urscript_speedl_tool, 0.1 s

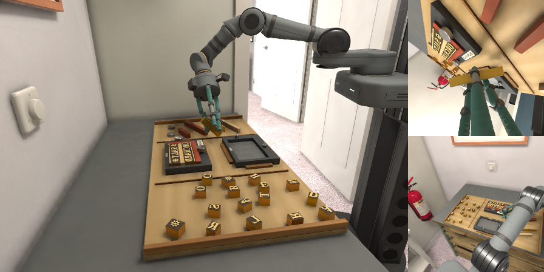R 23 298 842, 13 65 -75, -8 76 65, 33. Base. Camera 1182, -1 37 93, 100 3 0

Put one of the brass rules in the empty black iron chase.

speedl(in_tool([0.009, -0.002, 0.000, 0.24, -0.11, 1.72]), a=5)
rq_move(198)
set_base([0.000, 0.000, 0.00])
